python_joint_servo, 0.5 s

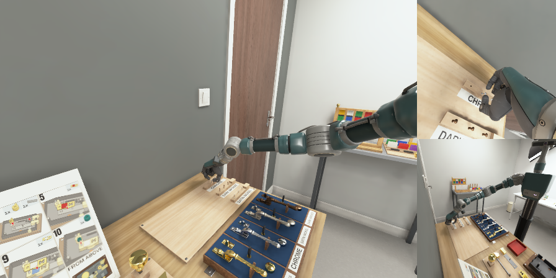R joints 44 44 -48 56 46 -43 18, 666 -403 18, -1 -5 -100, 99 -15 0, 7, tips 18 31 106, 18 62 108, 6 44 74, -9 40 66, -22 39 59. Torso joints 835. Base. Camera 302 313 484, 45 -84 -30, -88 -48 1
arm.servo_j([0.768, 0.765, -0.835, 0.979, 0.805, -0.742, 0.320])
arm.gripper.move(0.007)
arm.move_thumb(0.018, 0.031, 0.106)
arm.move_index(0.018, 0.062, 0.108)
arm.move_middle(0.006, 0.044, 0.074)
arm.move_ring(-0.009, 0.040, 0.066)
arm.move_little(-0.022, 0.039, 0.059)
torso.move(0.835)
base.move(0.000, 0.000, 0.000)

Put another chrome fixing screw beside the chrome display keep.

arm.servo_j([0.768, 0.765, -0.838, 0.983, 0.794, -0.746, 0.327])
arm.gripper.move(0.000)
arm.move_thumb(0.018, 0.036, 0.106)
arm.move_index(0.018, 0.057, 0.108)
arm.move_ring(-0.010, 0.041, 0.065)
arm.move_little(-0.021, 0.039, 0.059)
